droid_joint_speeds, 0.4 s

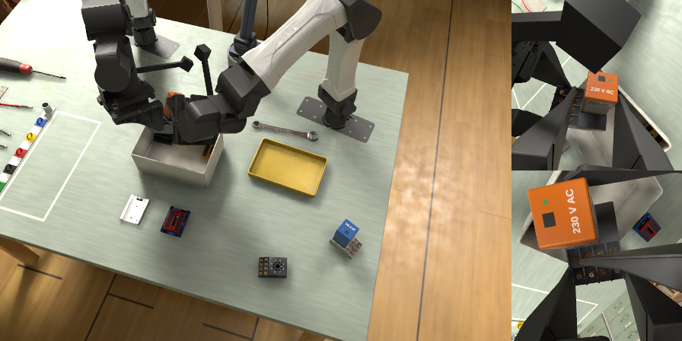R joints 37 16 81 64 91 64, 362 -28 149, 27 17 -95, 41 87 28, 55. L joints 27 5 110 40 45 78, 305 4 169, -5 -77 -63, -66 50 -55, 47. Camera 745 414 904, -43 -22 -87, -47 89 1

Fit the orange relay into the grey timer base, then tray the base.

[0.05, 0.05, -0.12, 0.08, 0.04, -0.20, 0.39, -0.64, -0.05, -0.10, 0.35, -0.06, -0.27, 0.37]
